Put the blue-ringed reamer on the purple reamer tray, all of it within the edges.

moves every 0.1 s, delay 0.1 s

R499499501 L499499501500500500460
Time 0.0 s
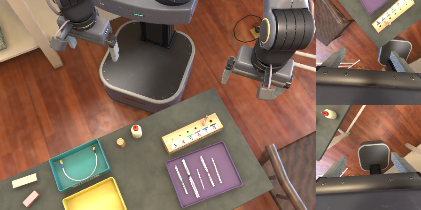C569 R457668352500600500406500533110e418586416 L554666324500600500406500534110e551581399

L499500501501498501460
L498501500503494502460
L498503500505490504460
L497504499507487506460
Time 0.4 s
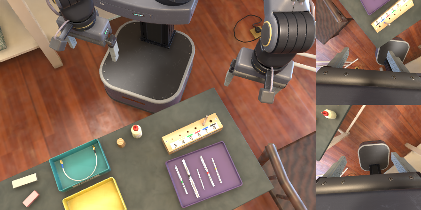C569 R457668352500600500406500533110e418586416 L554666324498600503404497529086e551582397

L498505499507485507460
L497506499508484507472
L497506499508484507500
L497507499509484507500
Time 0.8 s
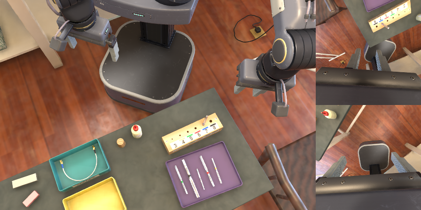C569 R457668352500600500406500533110e418586416 L553669323487598512401486507036e552585391

L497507499509484507500
L497507499508484507500
L497507499508484508500
L498508499508484508500
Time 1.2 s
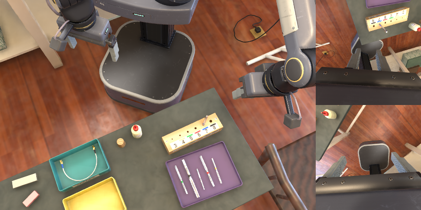C569 R457668352500600500406500533110e418586416 L552672322473594519404477482036e553590384

L498508499509483507500
L497508499509483507500
L497508499509484507500
L498509499508484508500
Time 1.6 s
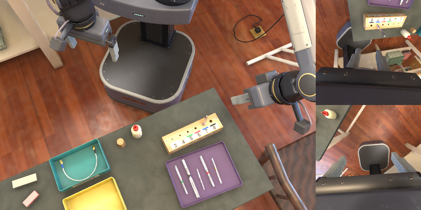C569 R457668352500600500406500533110e418586416 L551676321458588523415471457036e555595379

L497509499508484508500
L497509499508483507500
L496509499508484507500
L497509499508484507500
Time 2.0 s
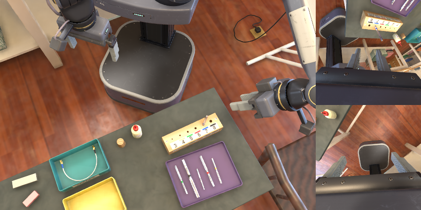C569 R457668352500600500406500533110e418586416 L550680320445580522430469436036e558600375

L496510500509483508500
L496510500509483507500
L495510500508484507500
L495510499508484507500
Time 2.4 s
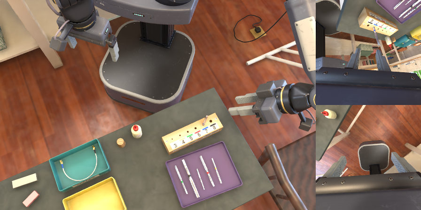C569 R457668352500600500406500533110e418586416 L549684319432571517451472418036e561604373

L495510499508484507500
L495511499509484507500
L494510500508484507500
L493511500508483507500
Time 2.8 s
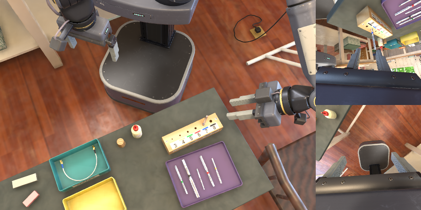C569 R457668352500600500406500533110e418586416 L547689318422562508473479406036e564607372

L493511500508484507500
L492512499509484508500
L492512499508484508500
L492511499508484507500
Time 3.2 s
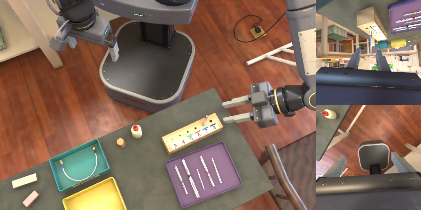C569 R457668352500600500406500533110e418586416 L544694318415553496498490401036e567610372

L493509500507486505500
L493508500506489504500
L495504501503493503500
L497502501
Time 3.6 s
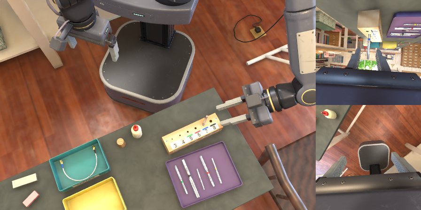C569 R457668352500600500406500533110e418586416 L541698317413548486516500401036e568611372

hold
hold
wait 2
L500498502
L499498503
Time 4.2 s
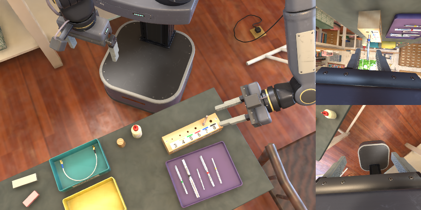C569 R457668352500600500406500533110e418586416 L541699317413547484518500402036e569612372

L499498503
hold
hold
L498499501
L493502499
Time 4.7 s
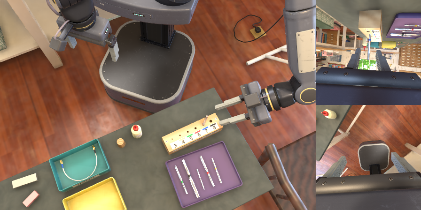C569 R457668352500600500406500533110e418586416 L541698318413547484518500402036e569611373

L487506498
L483509497
L483508497
L486506497500499500500
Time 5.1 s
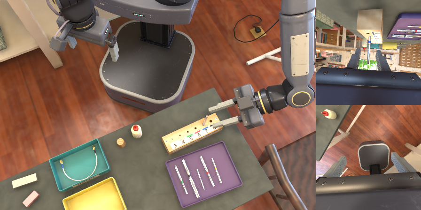C569 R457668352500600500406500533110e418586416 L536701316413547485517500402036e568612371

L489504499
L494502500
hold
hold
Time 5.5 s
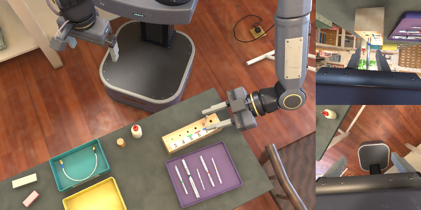C569 R457668352500600500406500533110e418586416 L532703315413547484518500402036e567613370

hold
L500499501500500500464
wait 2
L499499502
hold
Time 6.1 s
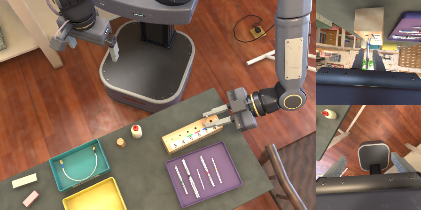C569 R457668352500600500406500533110e418586416 L532703315413547484518500402014e567613370

hold
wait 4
L500495501
L500491501
L499485501
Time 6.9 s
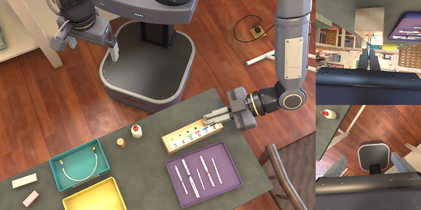C569 R457668352500600500406500533110e418586416 L532703315413547484518500402005e567613370

L499481501
L500475501
L500474501499501500500
L500479500498503497500
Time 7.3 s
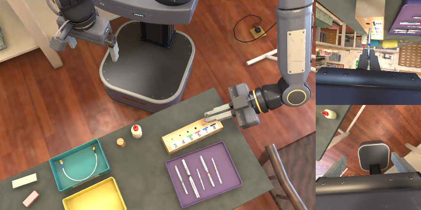C569 R457668352500600500406500533110e418586416 L532696315413547484518500402005e565608373

L500487500496505494500
L501491498494507490500
L503491497492509487500
L503493495492511485500
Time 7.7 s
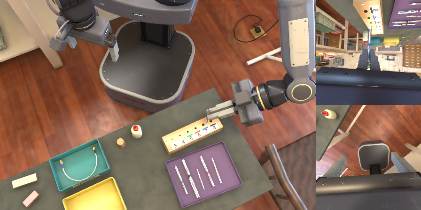C569 R457668352500600500406500533110e418586416 L533689315416553487512494401005e563603375

L503494494492511485500
L504495493492511485500
L505496492491511485500
L505498491491511485500
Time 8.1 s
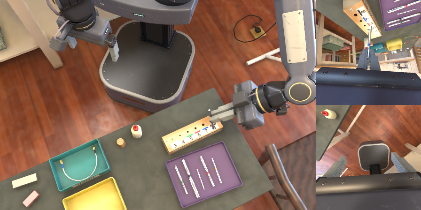C569 R457668352500600500406500533110e418586416 L534687312428569492494482402005e558599376

L505500491491511485500
L506501490491511485500
L507502489491511485500
L506503489491511485500
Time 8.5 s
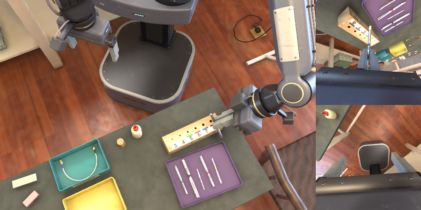C569 R457668352500600500406500533110e418586416 L537687308442581493474474407005e554597376

L506504488491511485500
L506506489491511485500
L507507488491511484500
L506508488491511484500
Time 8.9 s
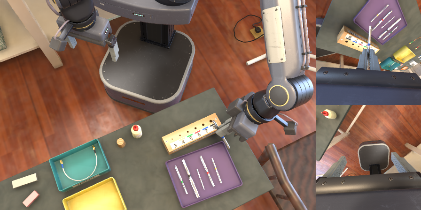C569 R457668352500600500406500533110e418586416 L540689303459591490454470416005e550596375

L506509489492511485500
L506511490492511485500
L505512489491511485500
L504512490491511485500
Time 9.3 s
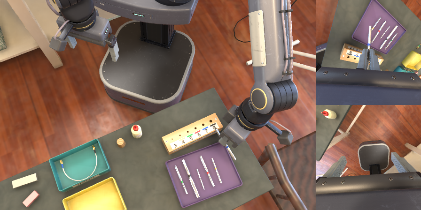C569 R457668352500600500406500533110e418586416 L543694297478596484435473429005e546596373

L505514491491511485500
L505515491491511485500
L504517492491511485500
L503518493491511485500
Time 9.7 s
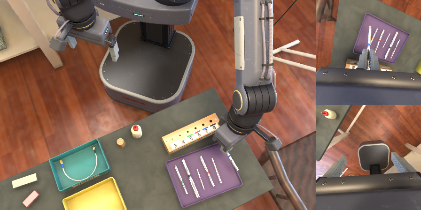C569 R457668352500600500406500533110e418586416 L545700293495597474420481443005e541597371

L502519494491511485500
L502519495492510486500
L501519497492510487500
L501517499494507490500
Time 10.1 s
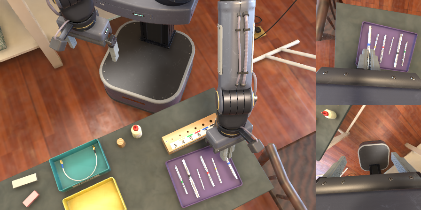C569 R457668352500600500406500533110e418586416 L546708290510592463409493458005e534599367

L500515500496505493500
L500513500
L500511500499501499500
L500507501
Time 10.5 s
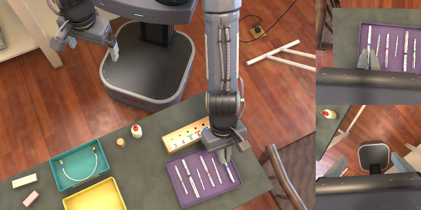C569 R457668352500600500406500533110e418586416 L546715289516589456406500466005e528602364

hold
hold
hold
L500499501
L500501501
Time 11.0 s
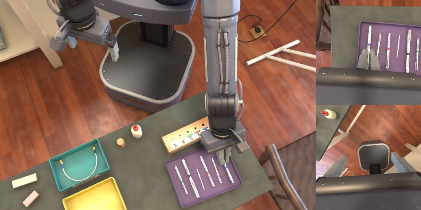C569 R457668352500600500406500533110e418586416 L546717289516588456406500466005e527603363

L500503501500499499500
L500503501
L499502501
L500502501
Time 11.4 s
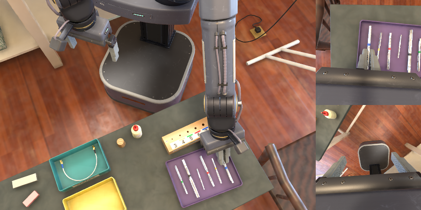C569 R457668352500600500406500533110e418586416 L547719289517588456406501465005e526604362

L500502501
L499501501
L499501501
L499501501
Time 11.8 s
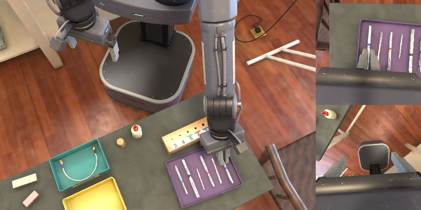C569 R457668352500600500406500533110e418586416 L547720289517588456406501465005e526605361

L500499501
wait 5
L499499501500500500510
hold
hold
L500499501
hold
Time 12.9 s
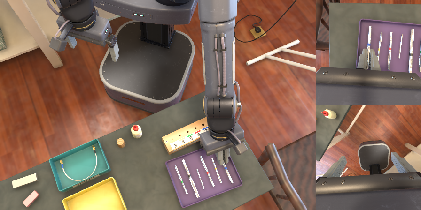C569 R457668352500600500406500533110e418586416 L547720289517588456406501465010e526605361

hold
hold
L499494502
L499487503
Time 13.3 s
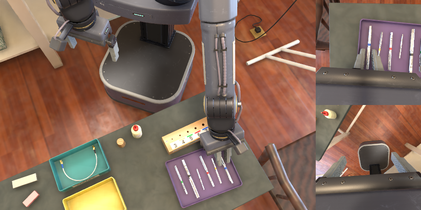C569 R457668352500600500406500533110e418586416 L547720289517588456406501465015e526605361

L498474505
L497462508
L496451509
L496447510
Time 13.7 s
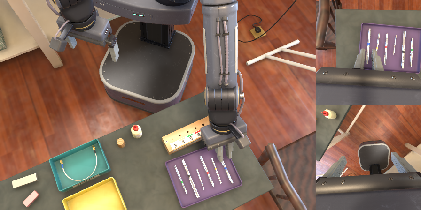C569 R457668352500600500406500533110e418586416 L546708291517588456406501465015e526599366

L497452509
L497461508
L498475506
L499488503
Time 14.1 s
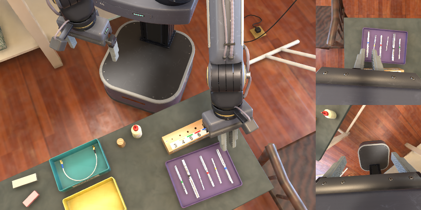C569 R457668352500600500406500533110e418586416 L545690294517588456406500465015e528588378

hold
hold
hold
hold
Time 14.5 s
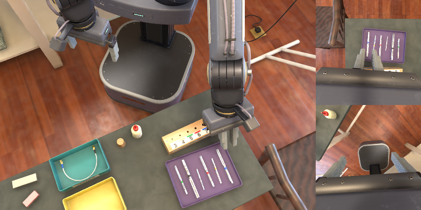C569 R457668352500600500406500533110e418586416 L545689294517588456406501465015e528587380

hold
hold
hold
hold
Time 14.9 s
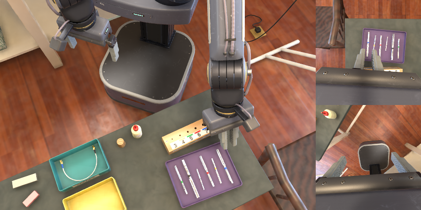C569 R457668352500600500406500533110e418586416 L545689294517588456406501465015e528587380

hold
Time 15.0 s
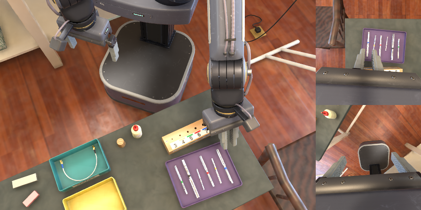C569 R457668352500600500406500533110e418586416 L545689294517588456406501465015e528587380

hold
hold
hold
hold
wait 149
done
